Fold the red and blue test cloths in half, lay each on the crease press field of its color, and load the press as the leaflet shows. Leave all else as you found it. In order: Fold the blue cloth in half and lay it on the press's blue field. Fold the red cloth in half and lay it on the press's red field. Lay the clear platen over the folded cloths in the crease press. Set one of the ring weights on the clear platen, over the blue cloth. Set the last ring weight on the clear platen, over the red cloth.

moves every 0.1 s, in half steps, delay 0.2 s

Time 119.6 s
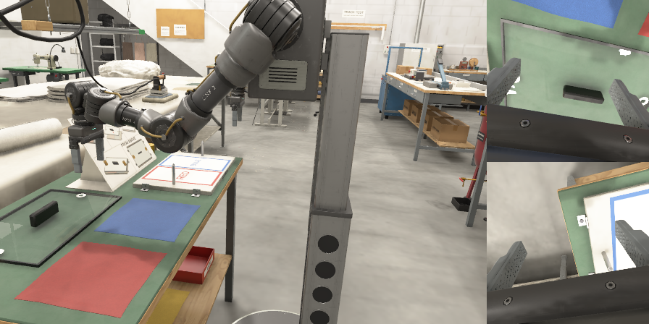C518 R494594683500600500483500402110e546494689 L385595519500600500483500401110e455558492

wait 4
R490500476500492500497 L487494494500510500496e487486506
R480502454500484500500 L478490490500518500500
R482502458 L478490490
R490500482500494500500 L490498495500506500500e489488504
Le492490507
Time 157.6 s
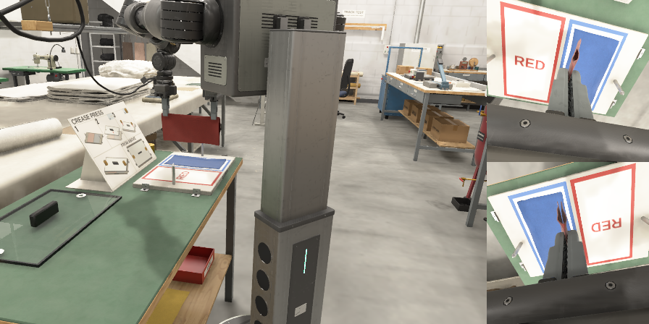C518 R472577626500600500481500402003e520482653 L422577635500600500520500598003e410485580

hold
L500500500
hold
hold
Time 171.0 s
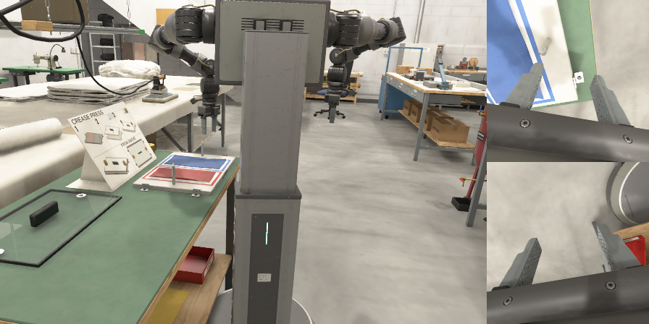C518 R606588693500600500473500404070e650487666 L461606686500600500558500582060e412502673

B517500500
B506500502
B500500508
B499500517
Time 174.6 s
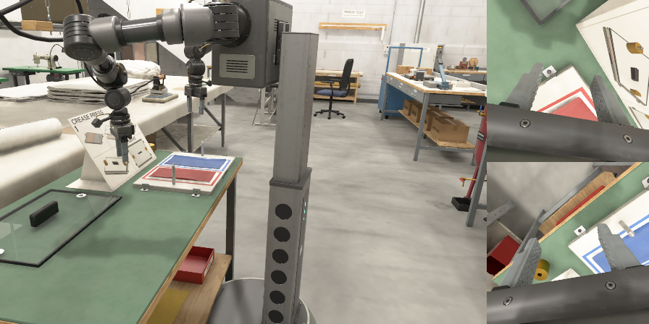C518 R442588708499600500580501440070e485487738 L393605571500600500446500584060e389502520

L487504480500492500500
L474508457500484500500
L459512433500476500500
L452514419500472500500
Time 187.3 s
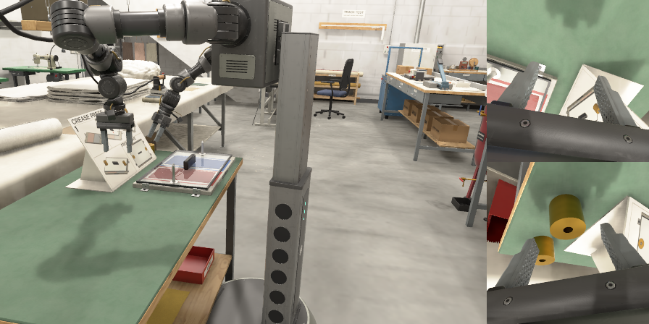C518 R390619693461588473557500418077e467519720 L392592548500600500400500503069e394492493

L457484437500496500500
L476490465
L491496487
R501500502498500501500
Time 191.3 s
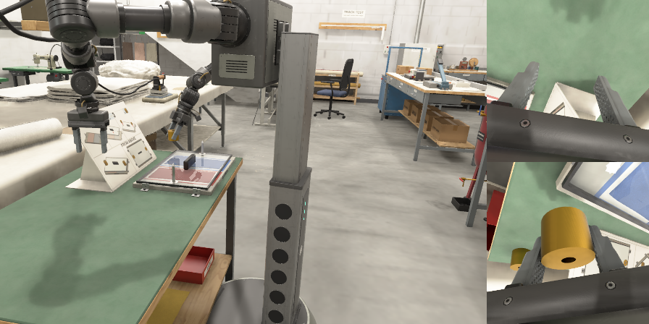C518 R420613682460588473557501418051e487515734 L382588533500600500400500500069e399489483

R611468459
R603470463
R589474468e548492514
R572480474
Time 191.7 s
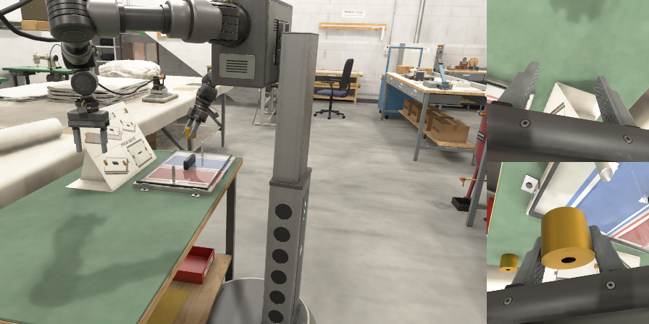C518 R441607675460588473557501418051e500514739 L382588533500600500400500500069e399489483

R539486484
R517492494
R502496499
hold
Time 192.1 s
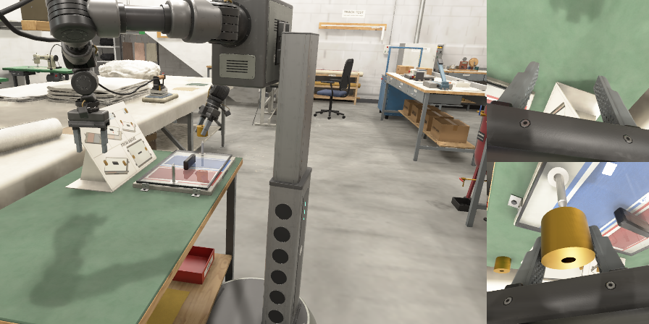C518 R451605671460588473557500418051e505514741 L382588533500600500400500500069e399489483

hold
R502504499
R504514498
R502524499
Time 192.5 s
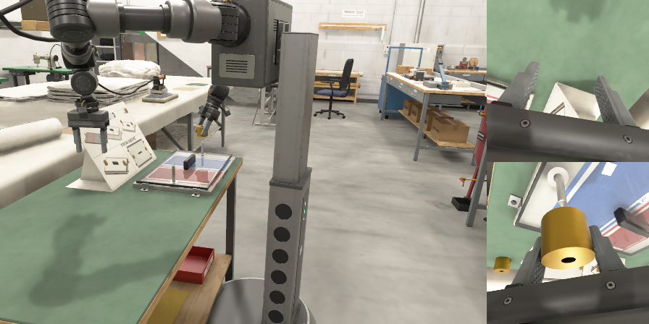C518 R451605672461588473557500418051e505514741 L382588533500600500400500500069e399489483

R502528499
R501534502
R502542499
R502552499
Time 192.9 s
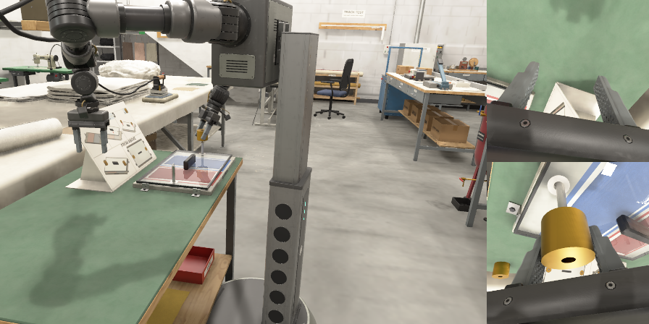C518 R451612671461588473557500418051e505518739 L382588533500600500400500500069e399489483

R503556501
R503552501
R503542501e488524486
R503528501
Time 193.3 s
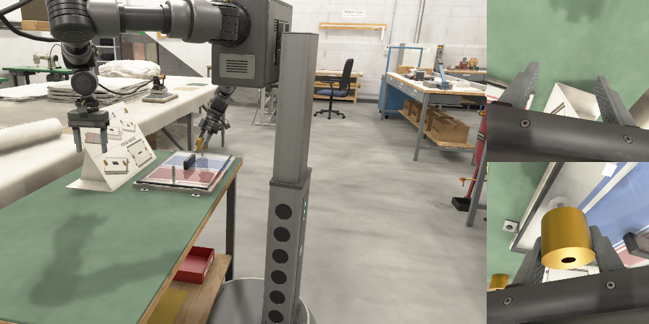C518 R451623671461588473557500418051e504525736 L382588533500600500400500500069e399489483

R502516499
hold
R502504499501500497525
hold
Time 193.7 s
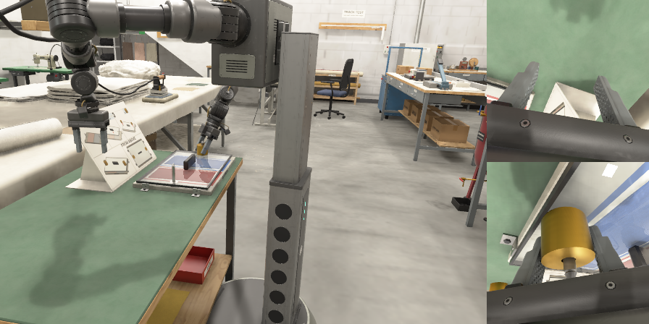C518 R451627671460588472557500418051e503527735 L382588533500600500400500500069e399489483

R500502500
hold
hold
hold
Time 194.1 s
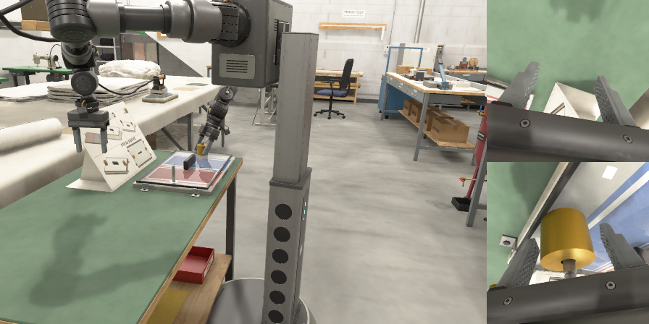C518 R451628671461588473557500418076e502527735 L382588533500600500400500500069e399489483

R510478506
R521456514
R528438528
R532434540
R530444559500502500500
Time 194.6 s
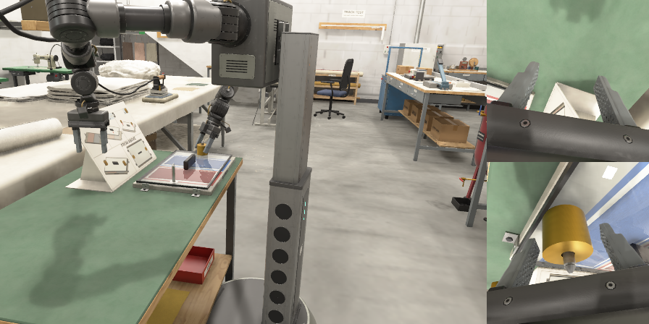C518 R453623673462588473557500418076e507522738 L382588533500600500400500500069e399489483

R523460576502504499500
R516484593503504496500
R512498606502504495500e542458512
R509508614502504495500e536466509
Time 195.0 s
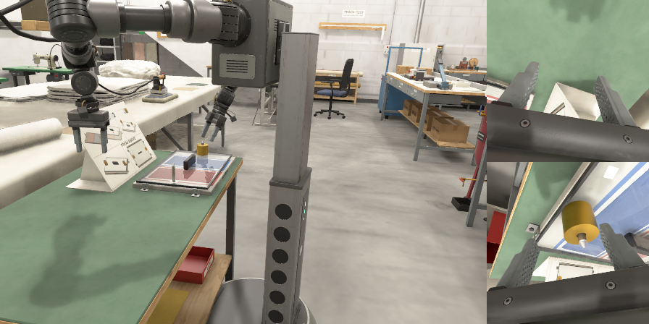C518 R458613685461589474556500417076e519512743 L382588533500600500400500500069e399489483

R507508615503506496500e530474505
R509510614503506496500
R510508616503506496500
R509508614503506496500
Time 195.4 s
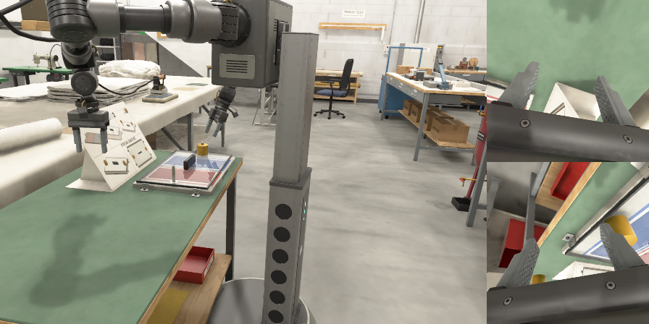C518 R460614708463590477553499415076e526506744 L382588533500600500400500500069e399489483

R508508617504506495500
R507510615504506495500
R507510615504506495503
R508510613503506496500e482502500
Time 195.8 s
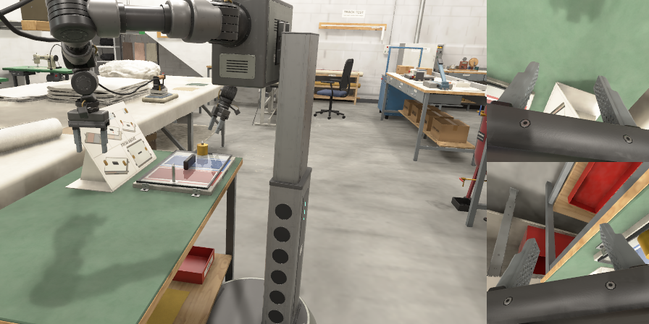C518 R462615731465591480550500413076e528504745 L382588533500600500400500500069e399489483

R509508614503506496500e473504500
R510508612504506495500
R509508605504504495500
R507508588503504496500
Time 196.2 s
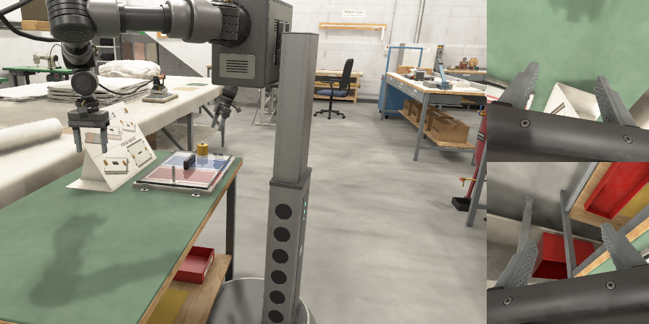C518 R464617754466593482546500411079e523505744 L382588533500600500400500500069e399489483

R505506572503504496500
R503502541
hold
hold
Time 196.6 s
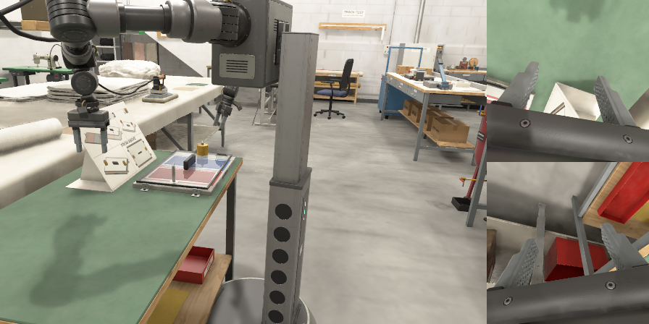C518 R465619770468594485544500410079e517509743 L382588533500600500400500500069e399489483

hold
R500500500
B500500501
B500500507
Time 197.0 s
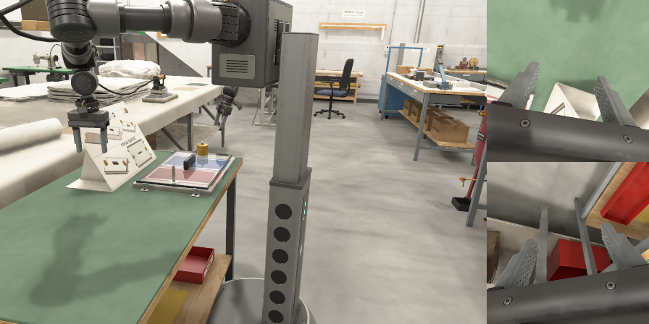C518 R465618771469594485544500410079e517509743 L382588533500600500400500500069e399489483

B500500518
B500500532
R496498495 L500500496 B500500545
L499502494 B500500555
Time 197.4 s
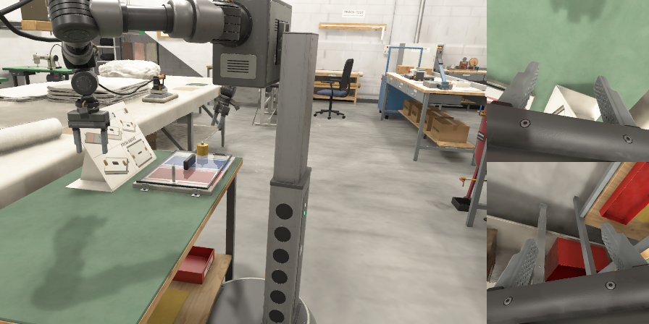C518 R457619769469594484548500412079e510509743 L384588527500600500400500496069e403489478

B500500565
R499498498 L501500497 B500500571
B500500577
R500500498 B500500580
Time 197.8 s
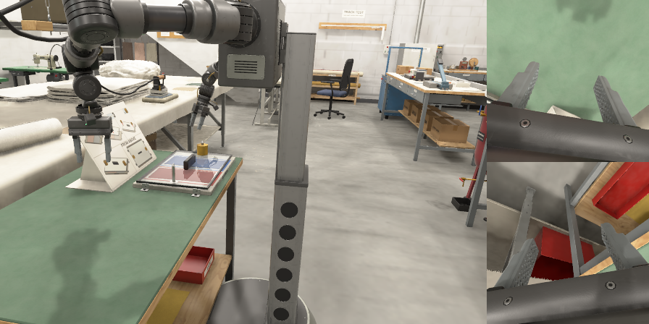C518 R425619754473594479562500422079e482509739 L396588504500600500402500478069e424489459

L502500498 B500500580
B500500578
B500500575
B500500569
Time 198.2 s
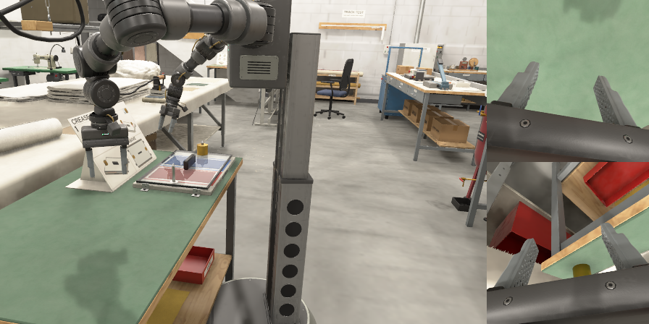C518 R388619728478594473579500438079e447509726 L418588478500600500410500457069e455489440

B500500560
R502500504 B500500550
L500500502 B500500538
R501500504 L497500504 B500500525
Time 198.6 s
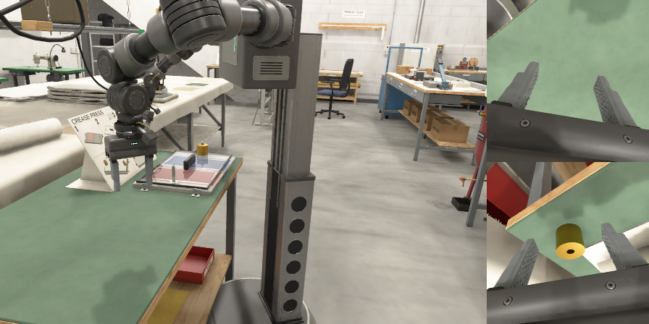C518 R365619702484594470588500453079e423509711 L439588461500600500419500441069e482489431

B500500512
R503500505 L497498504
hold
hold
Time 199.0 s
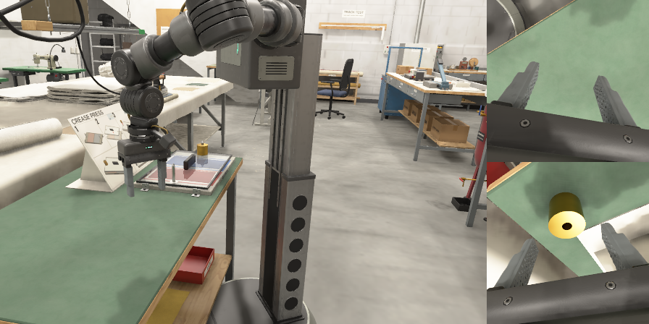C518 R360619695485594469590500457079e417509706 L444588458500600500422500437069e489489429

hold
hold
R499512496500500500497
R497528493
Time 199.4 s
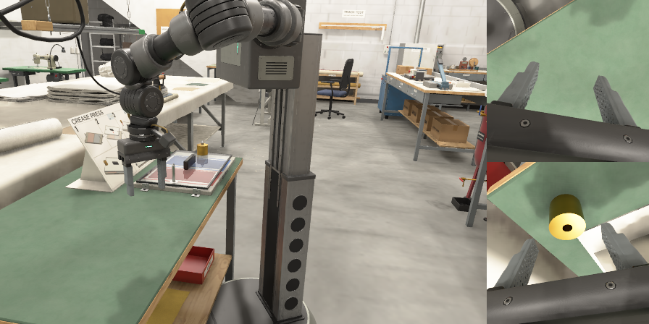C518 R360619695485594469590500457079e418509707 L444588458500600500422500437069e489489429

R494544489
R492548488
R491548484
R493546484
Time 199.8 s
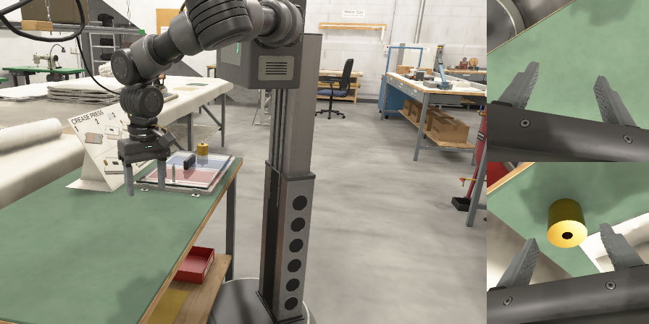C518 R359626693485594469590500457076e416515702 L444588458500600500422500437069e489489429

R495538487
R496530489
R497516495
hold
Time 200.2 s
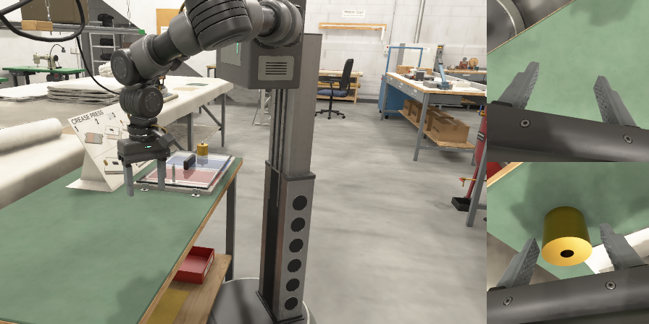C518 R358634691485594469590500457076e414523697 L444588458500600500422500437069e489489429

hold
R500500500500500498460
R500500500500500498460
R500500500500500500460
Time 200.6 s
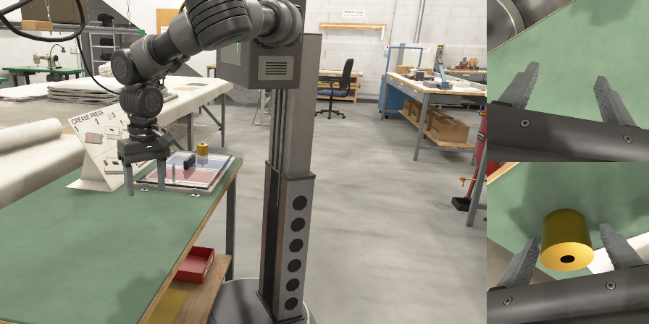C518 R358635691485594469590500457076e413524696 L444588458500600500422500437069e489489429

R500500500500500500460
R500500500500500500460
R500500500500500500490
R500500500500500500490
R500500500500500500490
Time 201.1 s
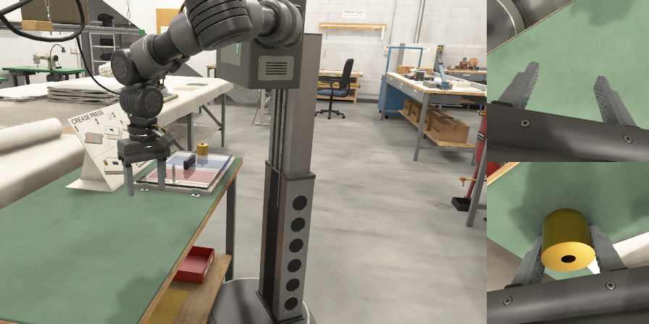C518 R358635691485594469590500457051e413524696 L444588458500600500422500437069e489489429

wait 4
R505478507
R509454514
R521432517
R541420509
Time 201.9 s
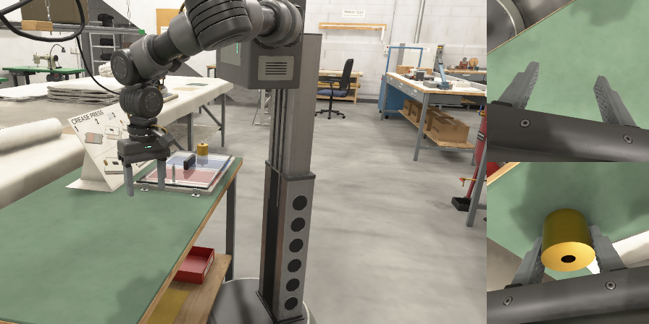C518 R358632692485594469590500457051e414520699 L444588458500600500422500437069e489489429

R564426495500500500500
R584440481
R601456466
R611466460
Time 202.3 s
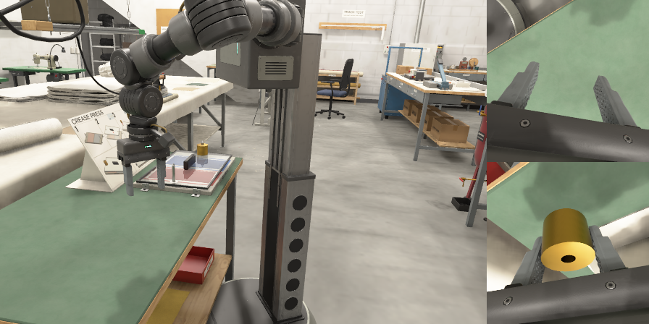C518 R369619692485594470590500457051e424506712 L444588458500600500422500437069e489489429

R611470456
R612470454
R602470444
R592474431
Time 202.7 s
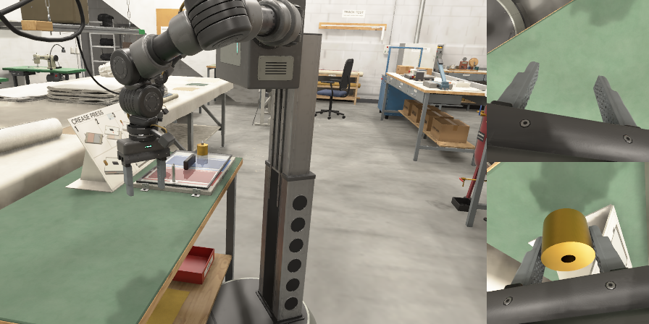C518 R391613684485594470590500457051e437499722 L444588458500600500422500437069e489489429

R573480413
R560486400
R546488387
R541488384e450528467
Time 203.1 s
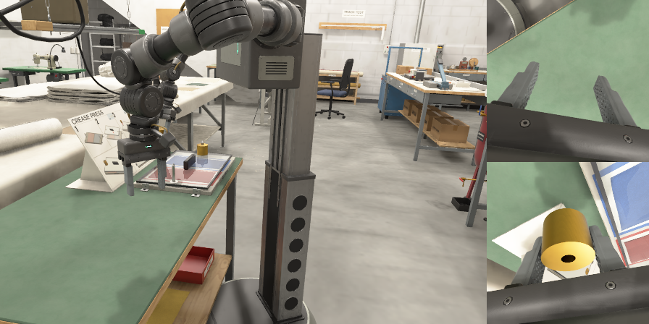C518 R406610668485594470590500457051e440498724 L444588458500600500422500437069e489489429

R539490383e440528463
R539488381e433536451
R543490382e427544438
R541490382
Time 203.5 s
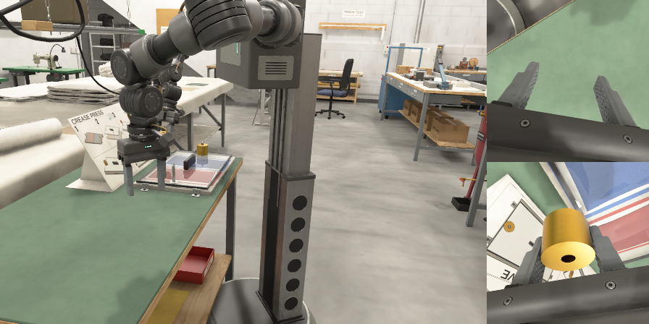C518 R414609645485594469590500457051e429504717 L444588458500600500422500437069e489489429

R538490385
R539490381
R539488383
R539488381e408540342
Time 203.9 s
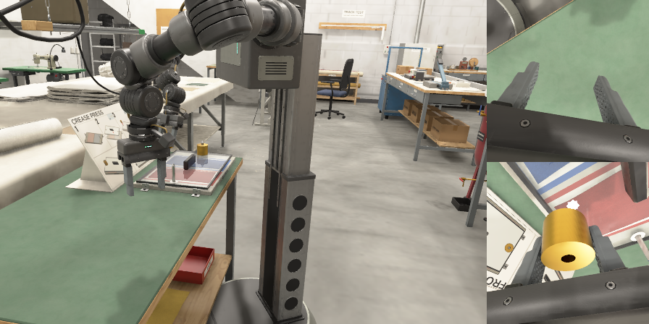C518 R421608622485594469590500457051e413514700 L444588458500600500422500437069e489489429

R539488381e408524315
R539490383e419510289
R538490385e441496275
R537490391e464488282
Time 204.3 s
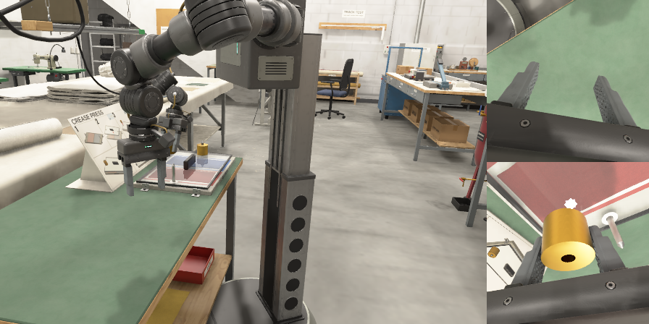C518 R429606599485594469590500457051e395521665 L444588458500600500422500437069e489489429

R532490407e488482314
R525492428e502484362
R515494458e505488419
Re504494470
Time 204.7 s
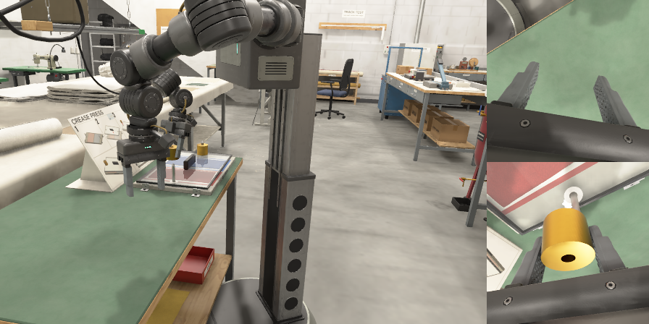C518 R435605579485594469590500457051e391519629 L444588458500600500422500437069e489489429

R502496502
hold
hold
R502504500
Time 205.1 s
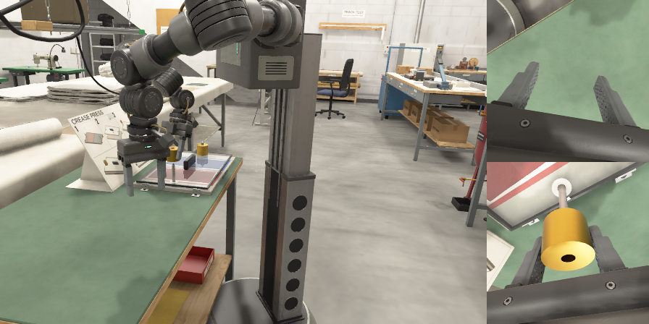C518 R436605578485594469590500457051e392518625 L444588458500600500422500437069e489489429

R502514500
R500524502
R499528504
R501534504e510532531
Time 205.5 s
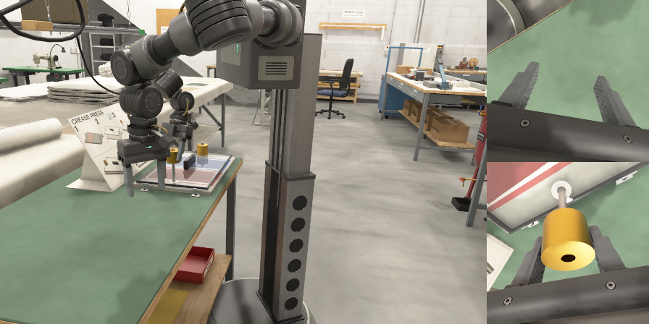C518 R436608577485594469590500457051e392521628 L444588458500600500422500437069e489489429

R502542502e513536533
R500550500e517542536
R500558500e521546537
R502552502e518538532
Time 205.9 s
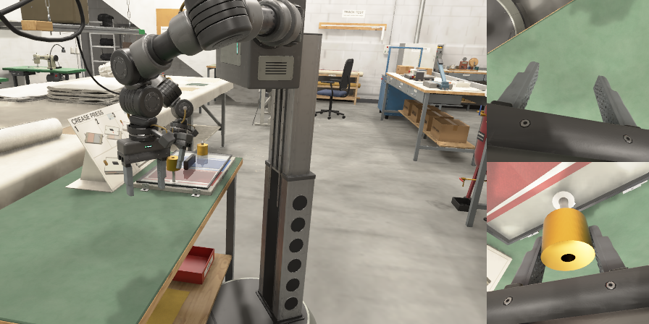C518 R436617578485594469590500457051e395529635 L444588458500600500422500437069e489489429

R502542502e516528522
R502526502e509516514
R500514502e507510506
R502504502e502502502
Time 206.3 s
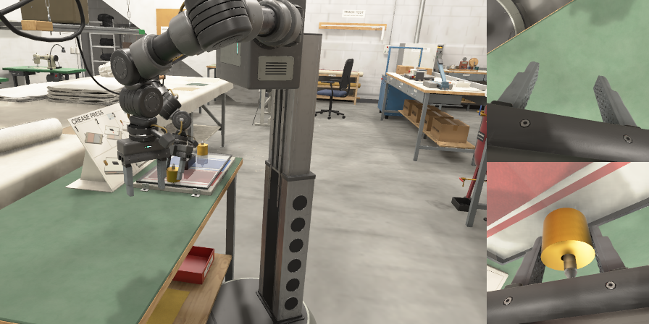C518 R436627578485594469590500457051e398536640 L444588458500600500422500437069e489489429

R500506500500500500525
R500506500
hold
hold
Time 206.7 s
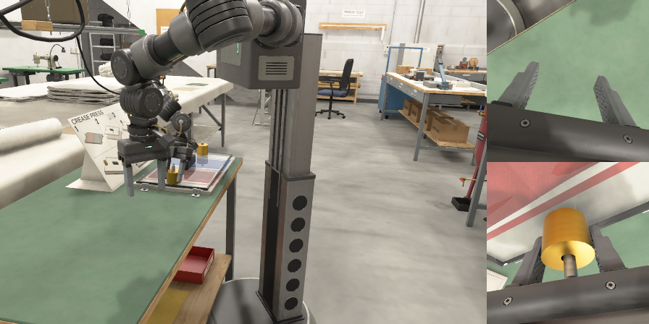C518 R436628578485594469590500457058e399536640 L444588458500600500422500437069e489489429

hold
hold
hold
hold
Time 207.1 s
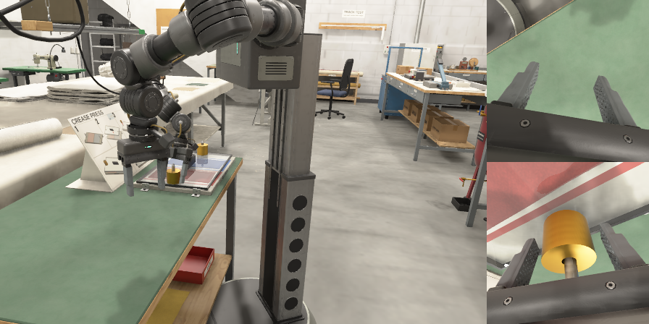C518 R436628578485594469590500457076e399537640 L444588458500600500422500437069e489489429

hold
hold
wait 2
R504476509
R507452518
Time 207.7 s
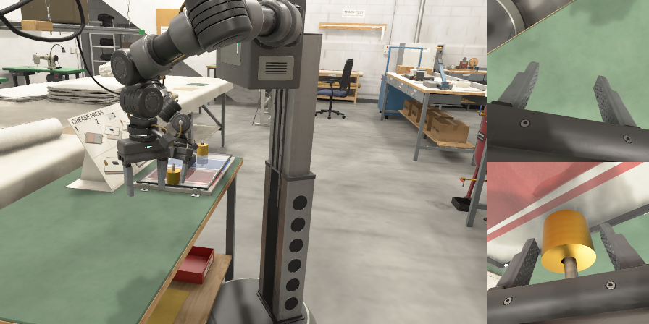C518 R436628578485594469590500457076e399536640 L444588458500600500422500437069e489489429

R505426526e475452491
R502418529e470438479
R487410534e464420484
R472410537
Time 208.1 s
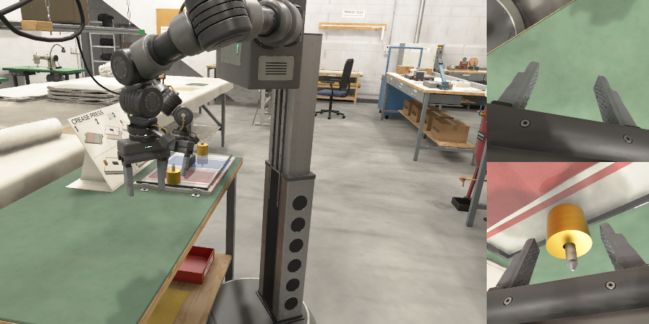C518 R437618581485594469590500457076e395529639 L444588458500600500422500437069e489489429

R453416539
R447424538
R448436534
R458450526
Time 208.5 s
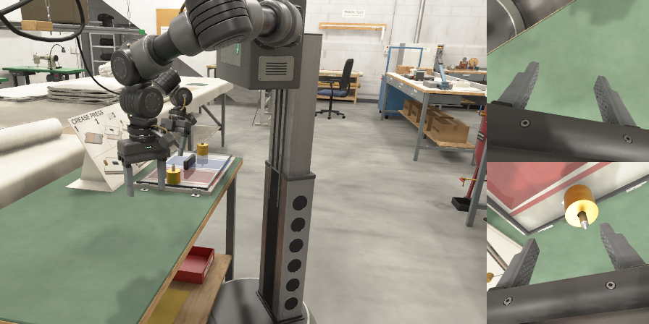C518 R430601588485594469590500457076e389511645 L444588458500600500422500437069e489489429

R475472513
R491488504
hold
hold
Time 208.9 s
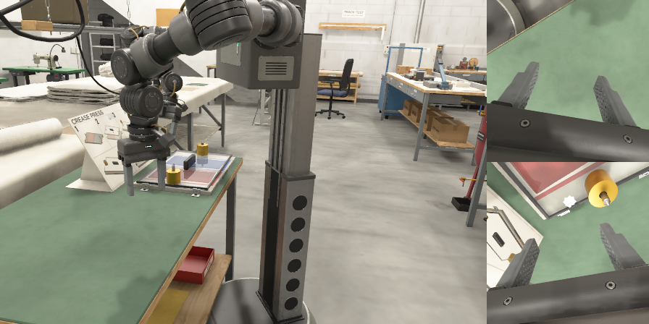C518 R423592593486594469590500457076e388503653 L444588458500600500422500437069e489489429

hold
hold
hold
hold
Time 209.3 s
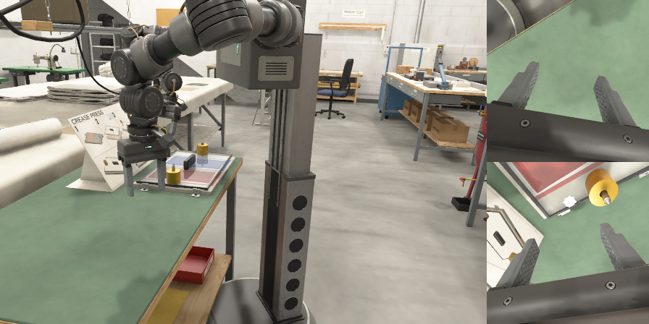C518 R423592593485594469590500457076e388503652 L444588458500600500422500437069e489489429

hold
hold
hold
hold
